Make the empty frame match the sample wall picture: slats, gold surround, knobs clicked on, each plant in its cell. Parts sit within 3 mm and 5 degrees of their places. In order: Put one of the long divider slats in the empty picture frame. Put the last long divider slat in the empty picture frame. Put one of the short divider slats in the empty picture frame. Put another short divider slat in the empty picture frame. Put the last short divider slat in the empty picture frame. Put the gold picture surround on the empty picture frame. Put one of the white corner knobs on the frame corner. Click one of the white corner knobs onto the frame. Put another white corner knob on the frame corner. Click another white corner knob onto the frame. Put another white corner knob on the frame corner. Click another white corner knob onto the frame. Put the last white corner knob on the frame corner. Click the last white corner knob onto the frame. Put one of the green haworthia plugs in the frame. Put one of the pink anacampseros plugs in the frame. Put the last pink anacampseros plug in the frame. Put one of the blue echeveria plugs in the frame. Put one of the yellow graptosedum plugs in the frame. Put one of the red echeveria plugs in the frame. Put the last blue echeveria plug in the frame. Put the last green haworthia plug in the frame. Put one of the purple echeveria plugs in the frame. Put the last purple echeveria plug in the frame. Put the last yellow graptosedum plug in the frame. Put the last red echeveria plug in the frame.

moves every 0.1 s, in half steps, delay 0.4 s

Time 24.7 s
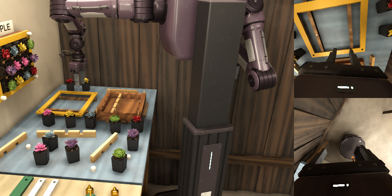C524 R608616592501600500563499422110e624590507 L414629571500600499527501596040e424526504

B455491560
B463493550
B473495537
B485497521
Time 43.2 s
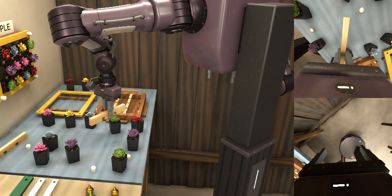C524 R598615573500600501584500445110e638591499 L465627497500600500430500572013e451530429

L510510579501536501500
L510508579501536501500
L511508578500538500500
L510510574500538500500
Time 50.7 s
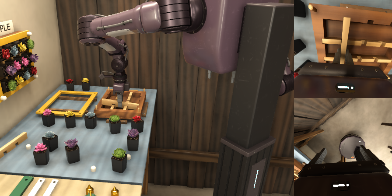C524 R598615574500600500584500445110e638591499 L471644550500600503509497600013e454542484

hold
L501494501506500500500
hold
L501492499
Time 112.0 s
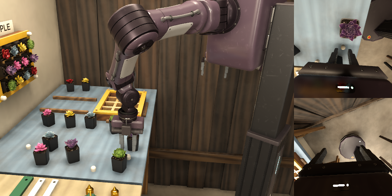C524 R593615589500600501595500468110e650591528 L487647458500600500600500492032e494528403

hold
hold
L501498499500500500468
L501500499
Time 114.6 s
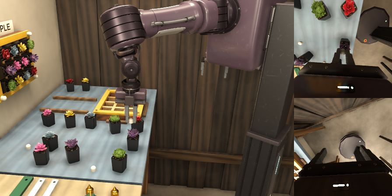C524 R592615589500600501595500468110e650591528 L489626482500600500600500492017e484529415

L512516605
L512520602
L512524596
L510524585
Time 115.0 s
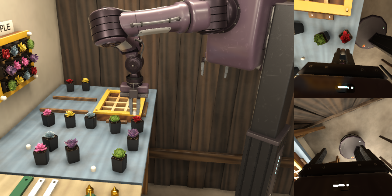C524 R593615589500600501595500468110e650590528 L492631509500600500600500492017e475532441

L506520555
L504514527
L503506509
hold
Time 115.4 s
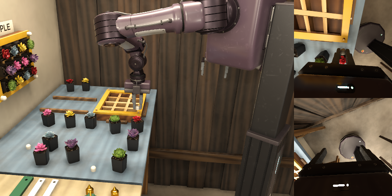C524 R593616590500600500595500468110e650590527 L494636529500600500600500492017e475537463

hold
hold
hold
hold
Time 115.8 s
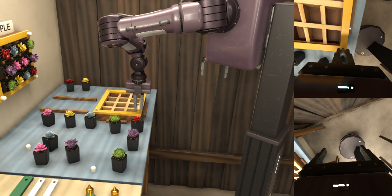C524 R593615589500600501595500468110e650590527 L494637531500600500600500492017e476539467

L500498497
L500498494
hold
hold
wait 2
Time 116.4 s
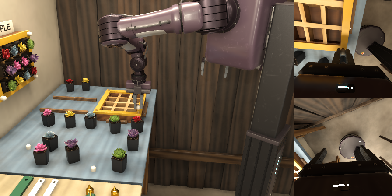C524 R593616589500600500595500468110e650590527 L494637531500600500600500492017e476539466

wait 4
L501502499
L501506499
L501512499
L501516499
L501518499
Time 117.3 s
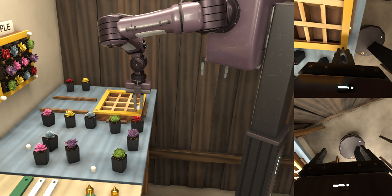C524 R593616589500600500595500468110e650590527 L494638531500600500600500492017e476539466

L503518500
L501512499
L501506499
hold
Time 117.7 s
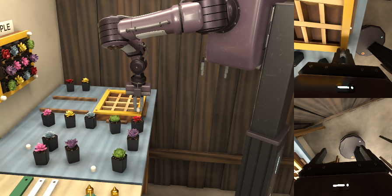C524 R593616589500600500595500468110e650590527 L494642531500600500600500492017e476540467

hold
hold
L501504499500500500510
L501504499500500500507
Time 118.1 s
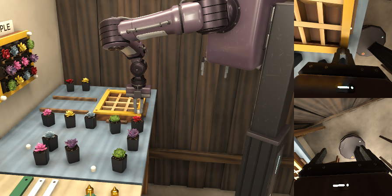C524 R593616589500600500595500468110e650590527 L494643531500600500600500492017e476541467

hold
hold
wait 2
L503492497
L503482497
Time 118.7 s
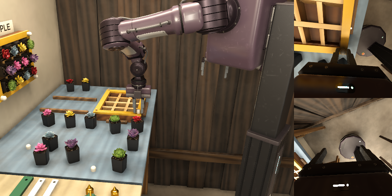C524 R593616589500600500595500468110e650590527 L494643531500600500600500492024e477542467

L500476497
L499474499
L500480497
hold
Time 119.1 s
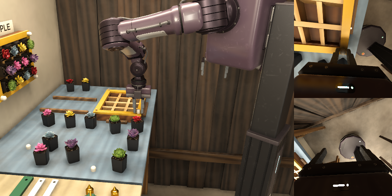C524 R593615589500600500595500468110e650590527 L494642531500600500600500492024e476541467

hold
L501498499500500500476
hold
hold
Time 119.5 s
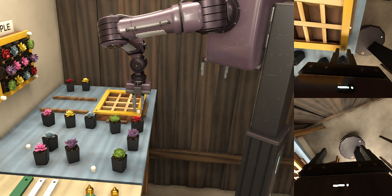C524 R593616589500600500595500468110e650590527 L494638531500600500600500491024e476539466

hold
hold
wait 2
L500502500e500494508
L500504500
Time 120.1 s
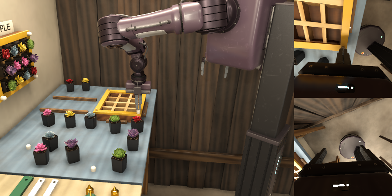C524 R593616589500600500595500468110e650590527 L494638531500600500600500491000e476539466

L501508499
L503514497
L503518497
L503526497
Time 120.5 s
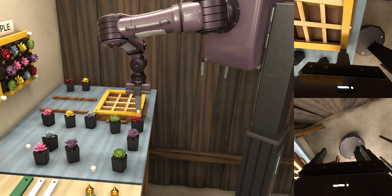C524 R593616589500600500595500468110e650591527 L494638531500600500600500491000e476538467

L503526497
L503528497
hold
hold
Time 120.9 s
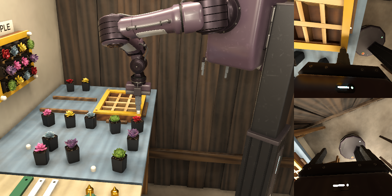C524 R593615589500600501595500469110e650590528 L494639531500600500600500492000e476539467

L503518497
L502504496
L500472494
L500438489500500500530
L494434467501498501500
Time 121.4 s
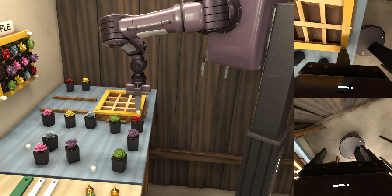C524 R593616589500600501595500469110e650591528 L494639531500600500600500492000e476539467

L483454442501496501500
L472484422500494500500
L464508410499492499500
L461520404500492500500
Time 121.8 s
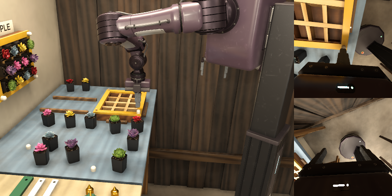C524 R593616590500600500595500468110e650591528 L493630528500600500600500492003e474534462

L464522404500492500500
L465520403500492500500
L465518406500494500500
L465520406500494500500
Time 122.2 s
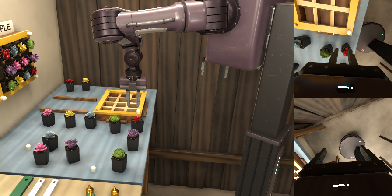C524 R593615589500600500595500468110e650591528 L485630509500600500600500498030e475532442

L465520406500492500500
L462520406500492500500
L464520407499492501500
L464518407499492501500
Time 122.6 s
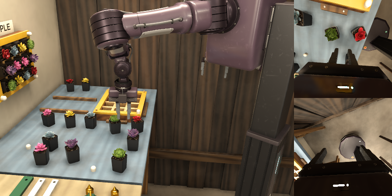C524 R593615589500600501595500468110e650591528 L478634490500600500600500502030e481531422

L465518406500492500500
L465518406500492500500
L465518406500492500500
L468518412500492500500
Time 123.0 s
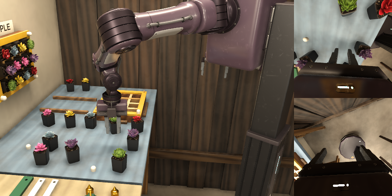C524 R593615589500600501595500468110e650591528 L468639467500600500600500509030e489529409

L471516420499494501500
L479510446500496503500
L491504470
L497500489
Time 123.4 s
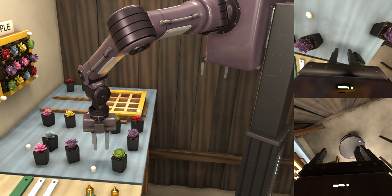C524 R593615589500600501595500468110e650591528 L461643448501600500599499515030e496527401

hold
hold
L503498500
L503498500
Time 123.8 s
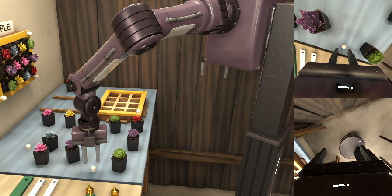C524 R593615589500600501595500468110e650591528 L456645438500600500599500517030e498526399

L504498502
hold
hold
hold
L503500503
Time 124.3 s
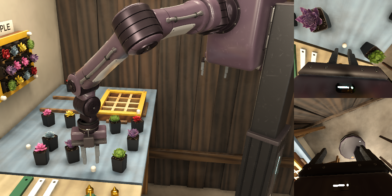C524 R593615589500600501595500468110e650591528 L457645438500600500599500517030e498526399

L506506506
L508526509
L507544510
L504540507
L503526503
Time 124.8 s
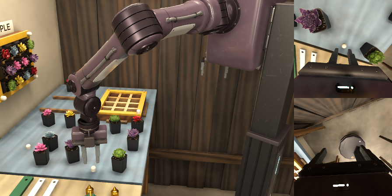C524 R593615589500600501595500468110e650591528 L457647439500600500599500517030e497527400

L503512500
L503502500500500500500
hold
L503496500500500500470
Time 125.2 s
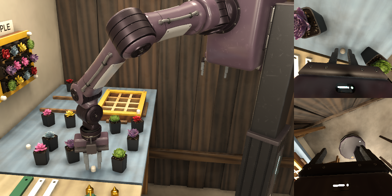C524 R593615589500600501595500468110e650591528 L458655440500600500599500517030e493530404

hold
hold
hold
hold
hold
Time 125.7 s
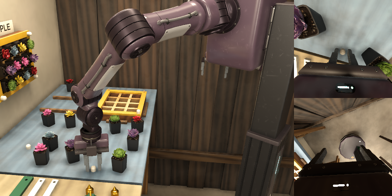C524 R593615589500600501595500468110e650591528 L458655440500600500599500517030e493530404

hold
hold
L501488501
L501474504
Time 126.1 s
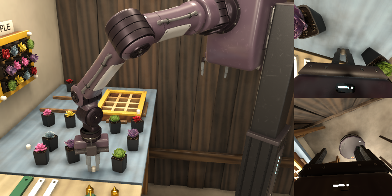C524 R593615589500600501595500468110e650591528 L458655440500600500599500517016e493530404

L501450516
L498430530
L493436556
L490454582
L487472599
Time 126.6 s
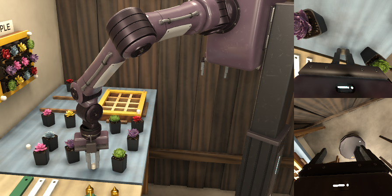C524 R593615589500600501595500468110e650591528 L457649441500600500599500517016e495528402

L486482604
L486488607
L488488606
L488488606e457514583
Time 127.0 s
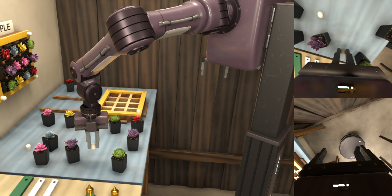C524 R593615589500600501595500468110e650591528 L455638458500600500599500517016e491529407

L486488604e461508587
L486488604
L488490606
L486488607
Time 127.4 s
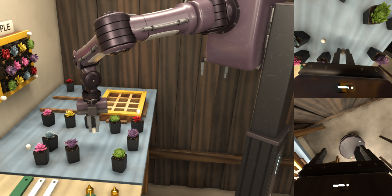C524 R593615589500600501595500469110e650591528 L451636485500600500599500517016e481533423

L486488607
L486490604
L488494603
L490504593
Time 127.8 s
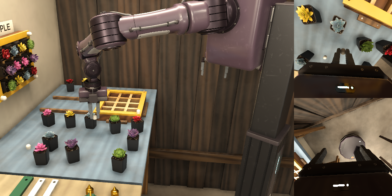C524 R593615589500600501595500468110e650591528 L447634508500600500599500517016e475535444

L491516578
L493520548
L498516521
L500508506
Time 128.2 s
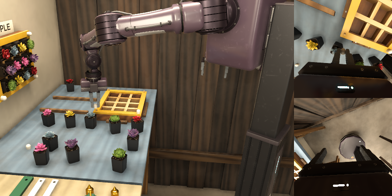C524 R593616589500600501595500468110e650590527 L445634530501600500599499517016e475537467

hold
hold
hold
hold
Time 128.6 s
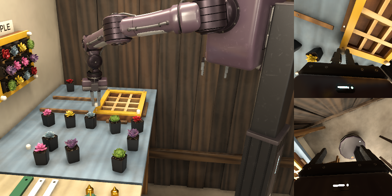C524 R593616590500600500595500468110e650590527 L444637536500600500599500517016e478539477

hold
hold
hold
hold
L503500497
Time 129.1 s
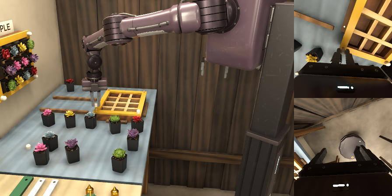C524 R593615589500600500595500468110e650590527 L444637535500600500599500517016e478539477

L503504497
L503510497
L503516497
L503518497
L503518497
L503512497
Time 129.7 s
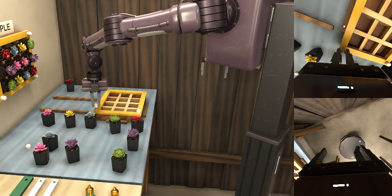C524 R593615589500600500595500468110e650590527 L444639535500600500599500517016e478540477

L501506499
hold
hold
hold
